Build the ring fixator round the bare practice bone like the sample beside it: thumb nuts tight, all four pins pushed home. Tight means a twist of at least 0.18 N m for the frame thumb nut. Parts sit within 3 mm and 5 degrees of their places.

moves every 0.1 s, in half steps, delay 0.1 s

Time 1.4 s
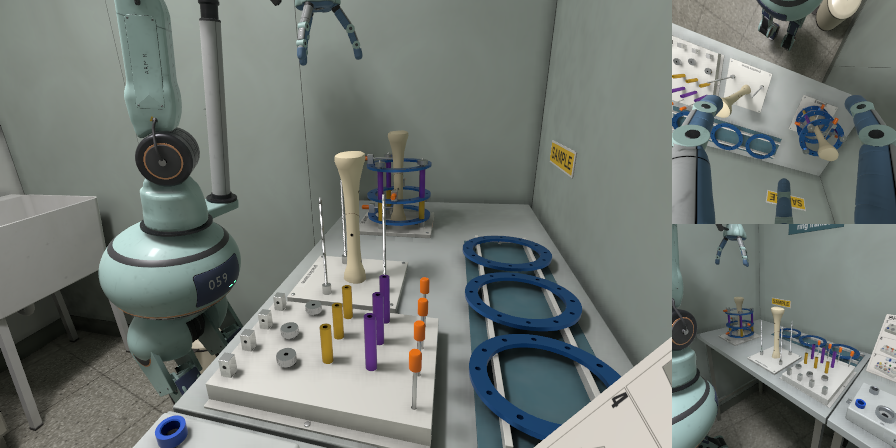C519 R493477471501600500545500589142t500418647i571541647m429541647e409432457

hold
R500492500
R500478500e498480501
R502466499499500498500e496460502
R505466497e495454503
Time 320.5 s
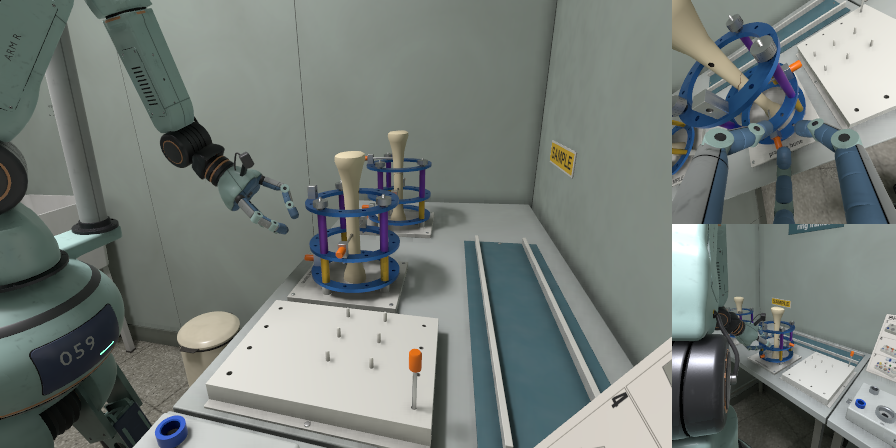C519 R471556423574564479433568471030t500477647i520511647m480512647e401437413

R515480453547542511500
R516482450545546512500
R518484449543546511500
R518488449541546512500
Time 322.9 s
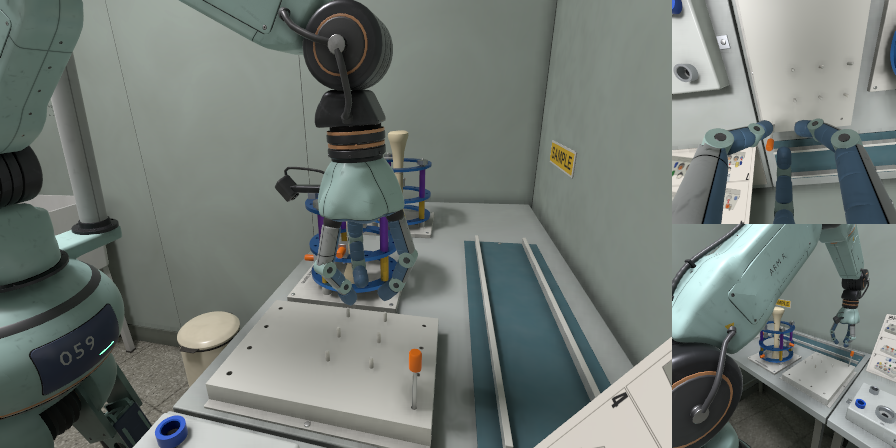C519 R507553342501600500587499550030t500477647i520511647m480512647e430458367

R552536451501548502500
R540530468500536500500
R527524483499522498500
R512512492499510498500
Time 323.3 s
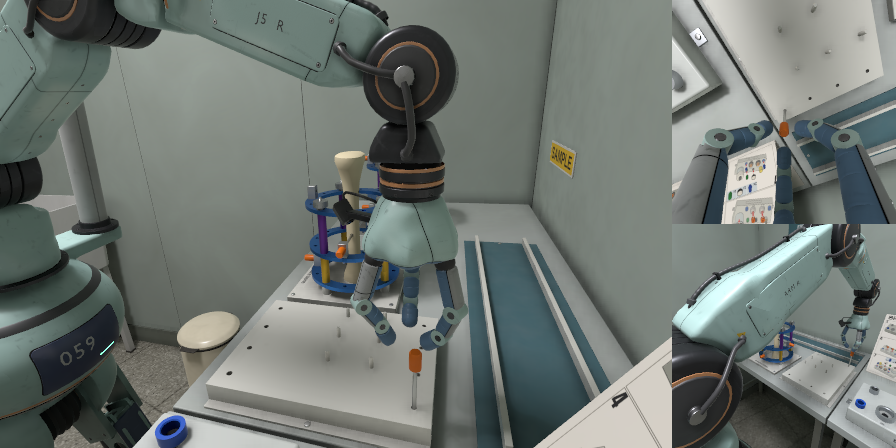C519 R516559335500600500597500525030t500477647i520511647m480512647e437469362

R504504498
hold
hold
hold
R501514497503500501500
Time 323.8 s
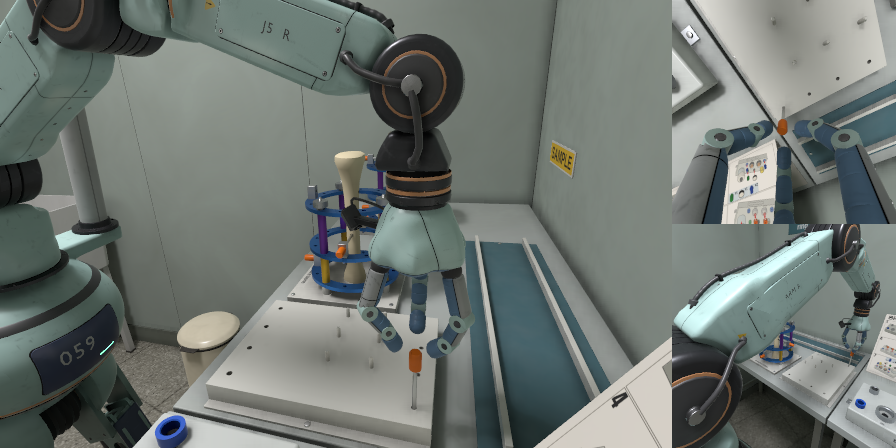C519 R517560334501600500597499522030t500477647i520511647m480512647e438472361

R500528496506500499500
R500532496
R499524498
R500514500
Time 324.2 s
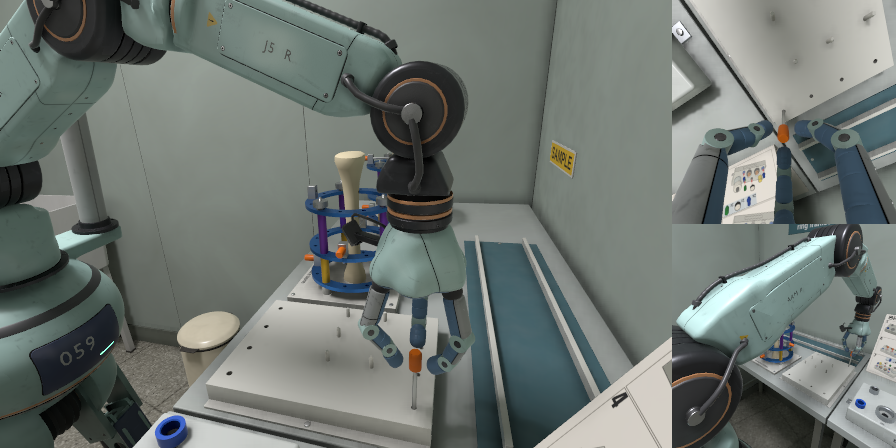C519 R517566333501600503597499522030t500477647i520511647m480512647e439475360

R500504500
hold
Rt500512500i490494500m510494500
Rt500504499i495497498m505497498
Rt500504500i496498500m504498500
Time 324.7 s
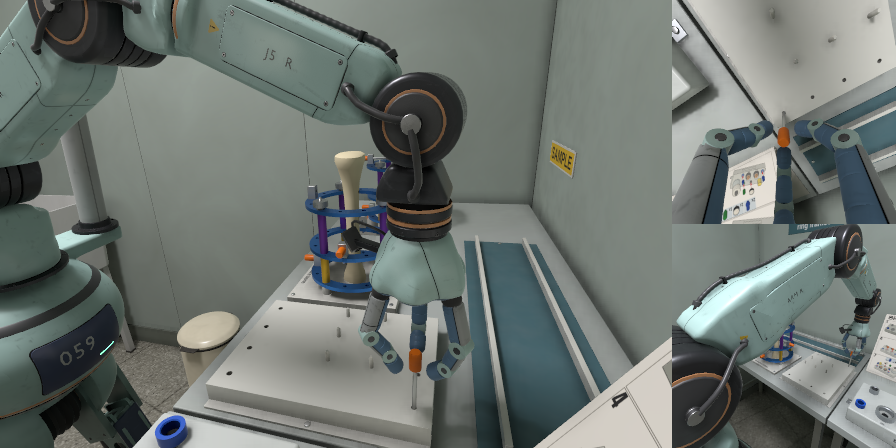C519 R517566333501600503597499522021t500482647i516509647m484510647e439475360

Rt500505500i495497500m505497500
Rt500504501i497498501m503498501
Rt500505500i496498500m504497500
Rt500505497i493496496m507496496
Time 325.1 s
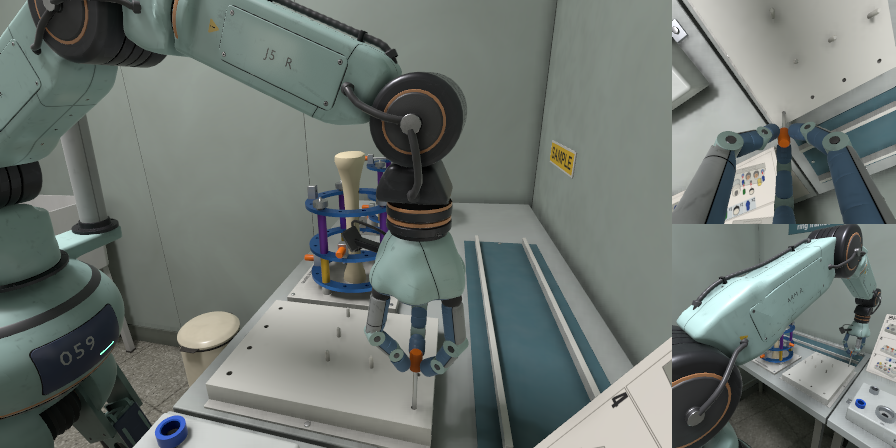C519 R517566333501600503597499522012t500486647i512507647m488507647e439475360

Rt500510494i487493492m513493492
Rt500511493i485491490m515492490
Rt500511493i485492490m515492490
Rt500513493i483491489m517490489
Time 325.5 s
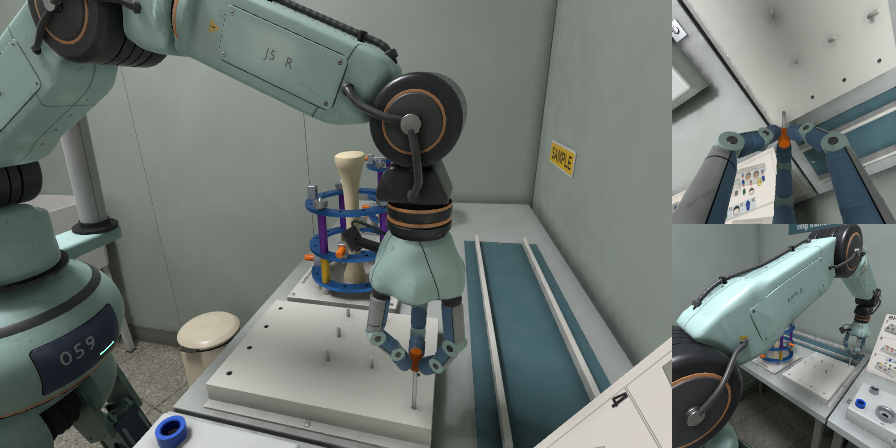C519 R517566333501600503597499522009t500488646i511506646m489506646e439475360

hold
Ri483491489
R500492500
R500478500
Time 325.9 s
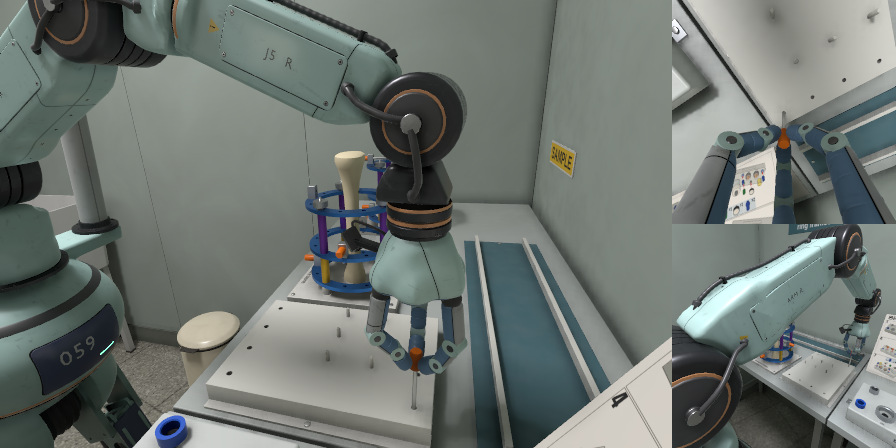C519 R517566333501600503597499522008t500488646i510505646m489506646e439475360

R499466498
R497462499
R494464501
R490472502
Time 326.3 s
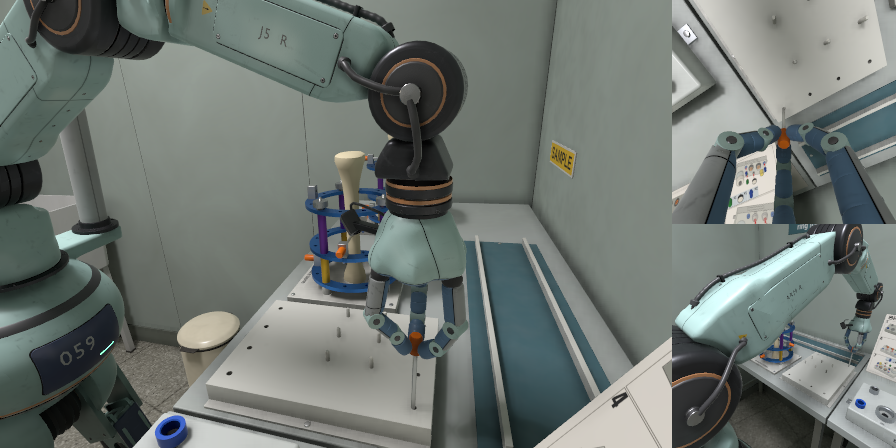C519 R516560333501600503597499522008t500488646i510505646m489506646e438472360

R490484502
R496492502
R500498500501500502500
hold
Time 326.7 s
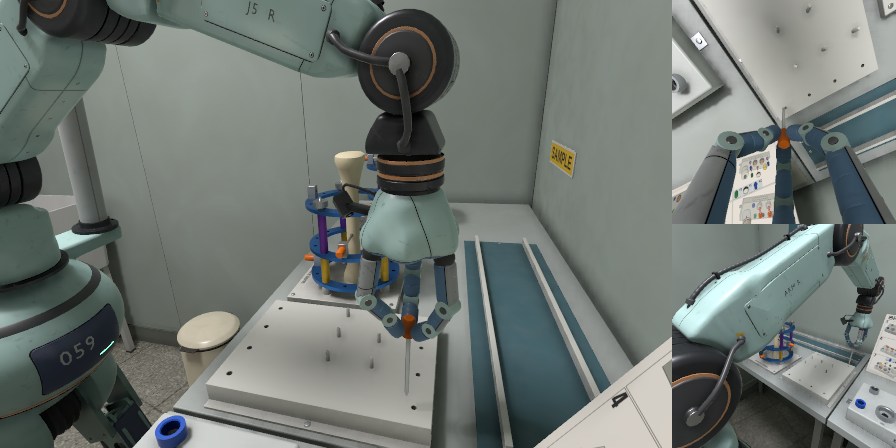C519 R515556334501600503597498522008t500488646i510505646m489506646e436469361

hold
R493494508498494505500
R484488518494486512500
R473480533491476522500
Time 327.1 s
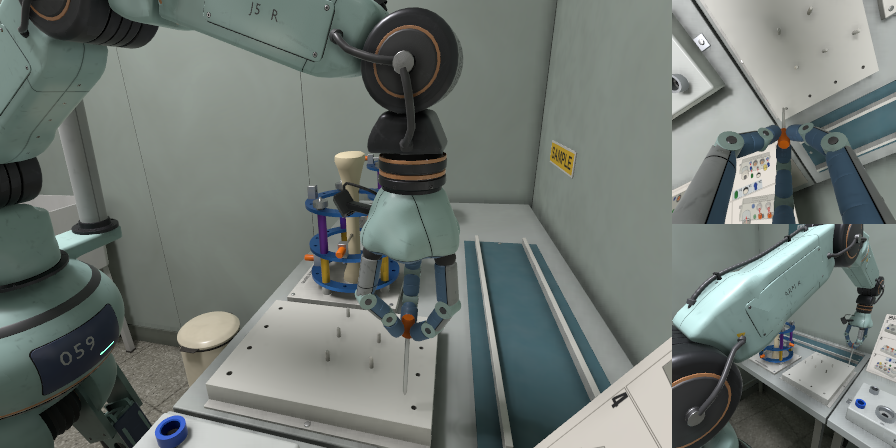C519 R514555335498600502597502525008t500488646i510505646m489506646e437469362

R462476547488464530500
R459472553485456534500
R456472556484452536500
R455474559484450536500
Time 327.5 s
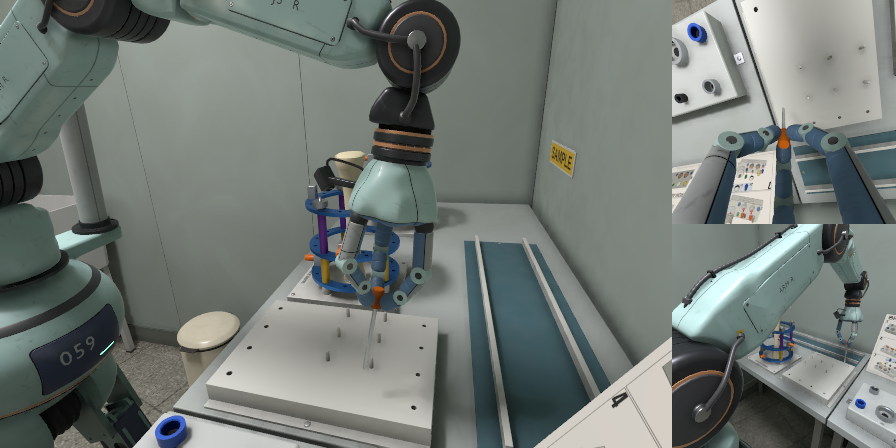C519 R505549344477597488583526549008t500488646i510505646m489506646e438466372

R455478559483450535500
R458478557483450535500
R458480557483450535500
R458484557482448533500
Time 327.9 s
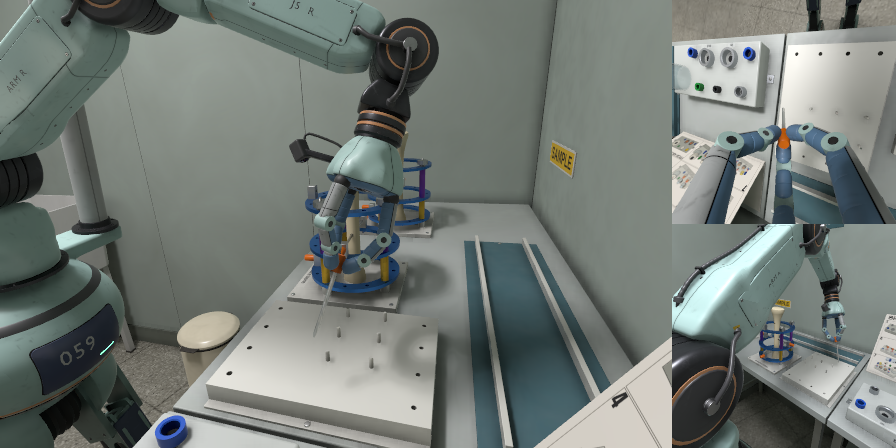C519 R496545355464587468555548569008t500488646i510505646m489506646e437463381

R458486557484448532500
R460486556484448532500
R462488556484448532500
R462492556484448532500
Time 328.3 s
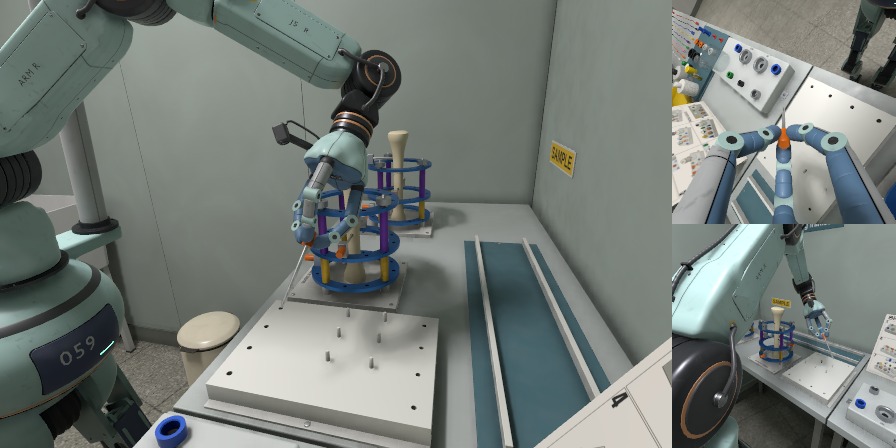C519 R487541366463572442512566575008t500488646i510505646m489506646e433458394

R462492556484450532500
R464494555484450532500
R466494554484450532500
R464496555482450533500
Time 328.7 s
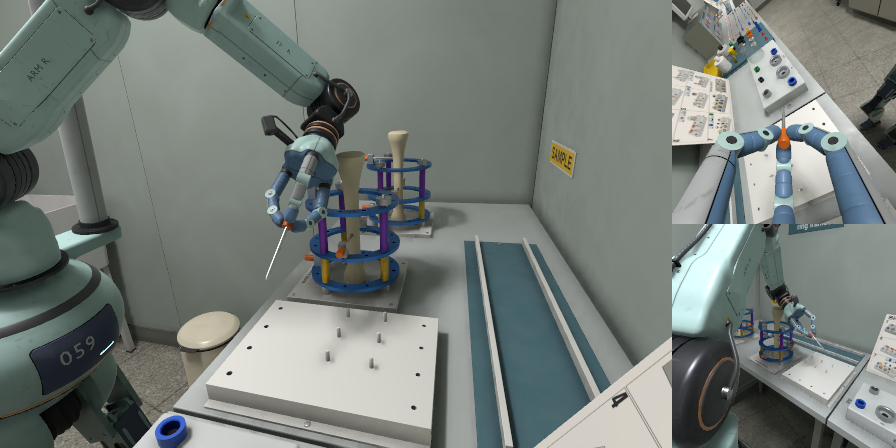C519 R478539379477554419463572559008t500488646i510505646m489506646e426453407

R466498554480452532500
R468500555480452532500m518491488
R470502554480452532500
R470502554480452532500
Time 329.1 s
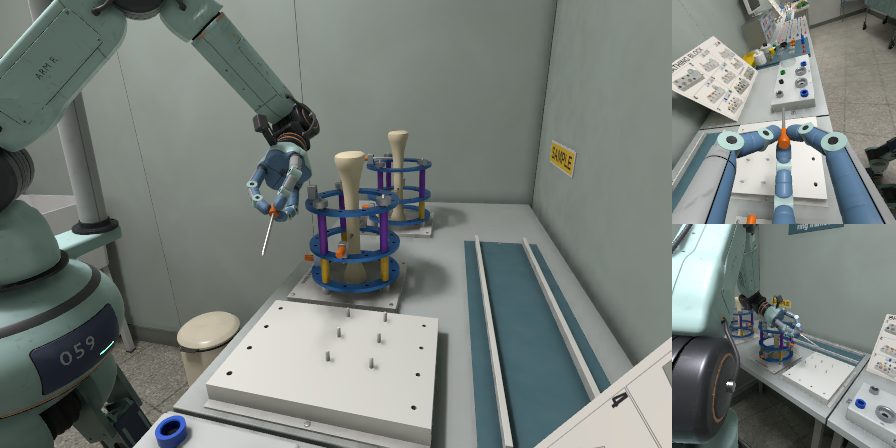C519 R472538391499537407429565527008t500488646i510505646m489506646e421452418

R469504552478452533500
R471506551477452531500
R473506550475454532500
R476506551472454531500
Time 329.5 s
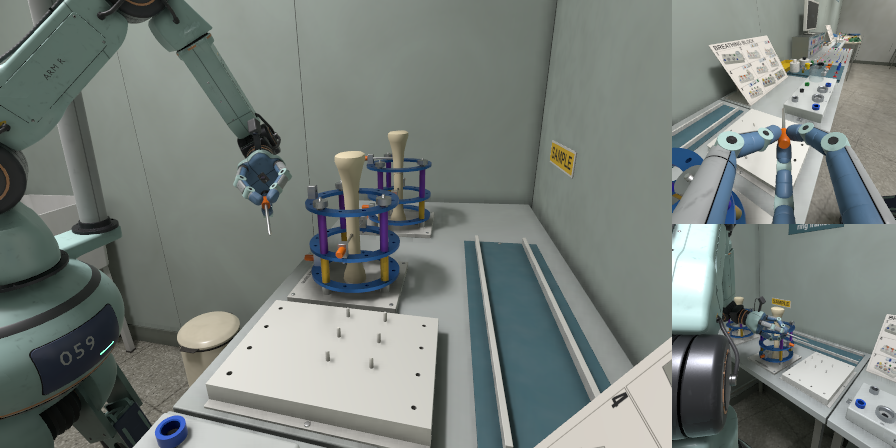C519 R466538402527524407413547487008t500488646i511505646m489506646e415452428

R477508550472454529500
R477508550470456530500
R479508550469456528500
R482510551466456527500
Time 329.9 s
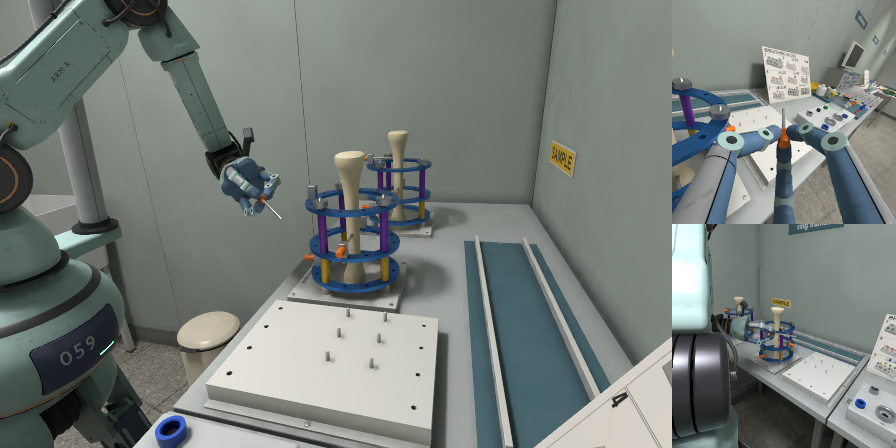C519 R462540412550513415415524454008t500488646i511505646m489506646e411453435

R482512551465456525500
R484510550465456523500
R485508549462456522500
R486510546461458521500
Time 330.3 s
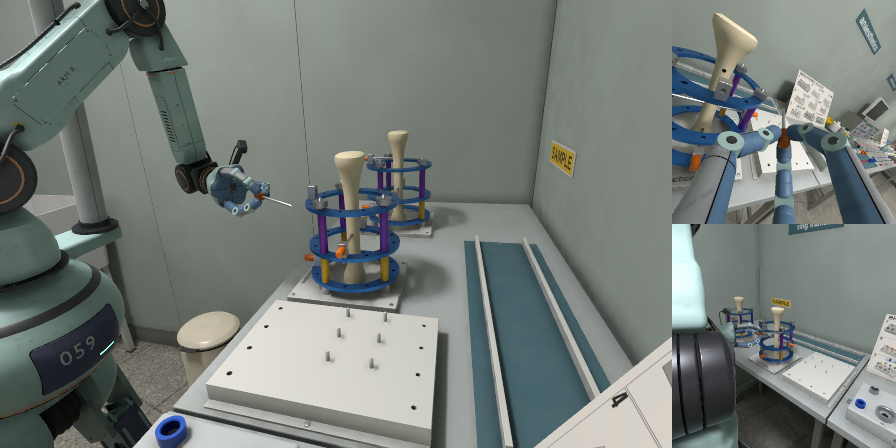C519 R458542426577504437437488423008t500488646i511505646m489506646e404456445

R488510545460458519500
R491506542465464514500
R494504534472470511500
R495504522479478508500
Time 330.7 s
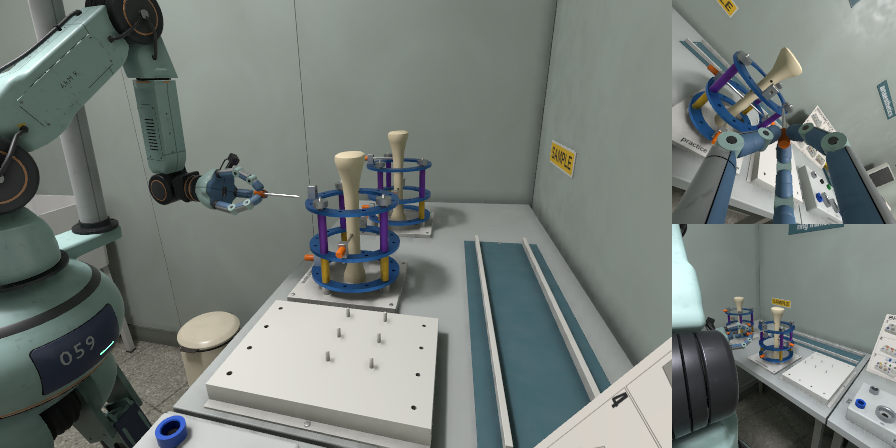C519 R456543435591500458462461416008t500488646i511505646m489506646e401457449

R497502512486488504500
R499500507495494503500
hold
hold
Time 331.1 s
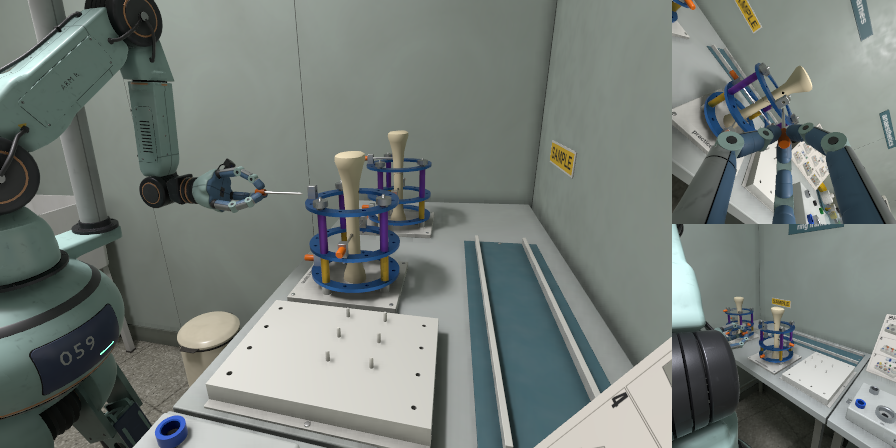C519 R456544439595500469473451417008t500488646i511505646m489506646e400457449

hold
hold
R503500501499500498500
R507498501
R510496502
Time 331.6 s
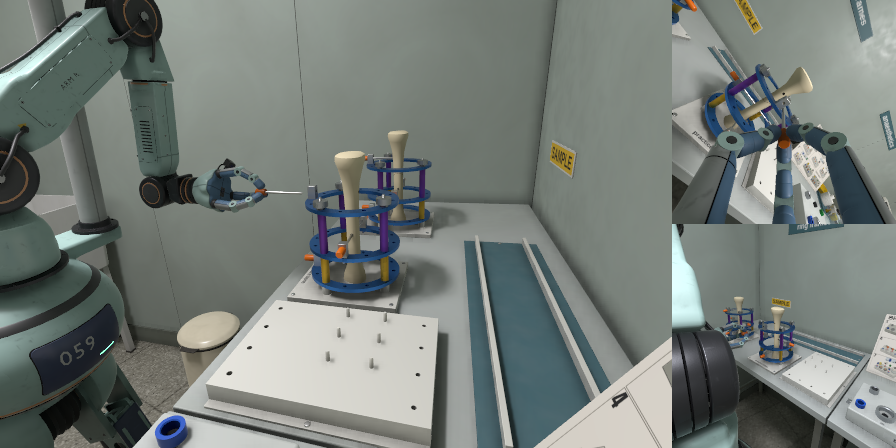C519 R456544439595499469473451417008t500488646i511505646m489506646e400458450

R512496501499498498500
R511498499
R511500499
R510498498
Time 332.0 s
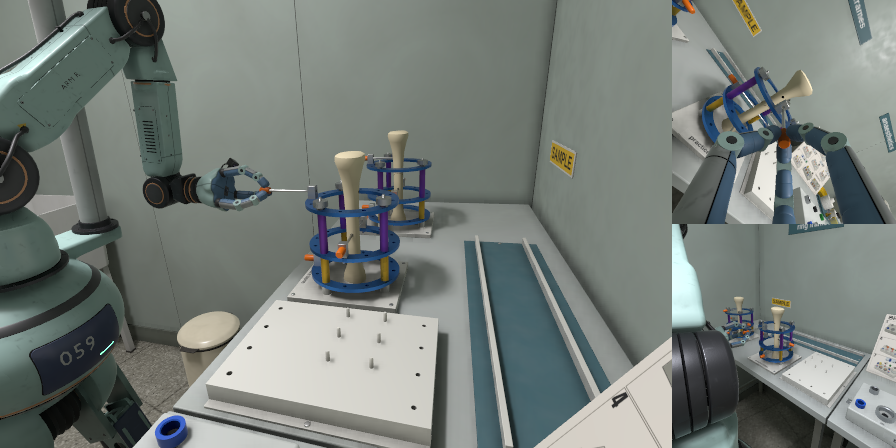C519 R459543439595498470473451417008t500488646i511505646m489506646e402458448

R512500497
R512500497
R510500498
R510500498
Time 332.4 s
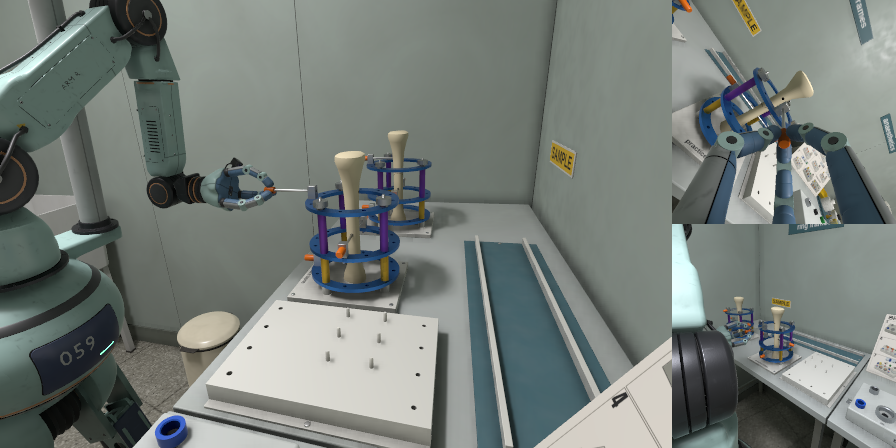C519 R461543439595498470473451417008t500488646i511505646m489506646e404458447

R512500497
R511500495
R509500496m517490489
R510500498
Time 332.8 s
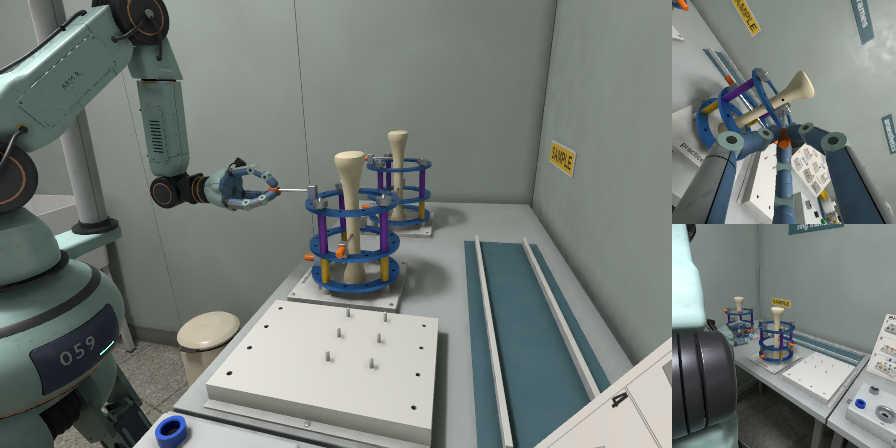C519 R464543438595498470473451417008t500488646i511505646m489506646e406458446

R512500497
R512500497
R512500497
R510500498
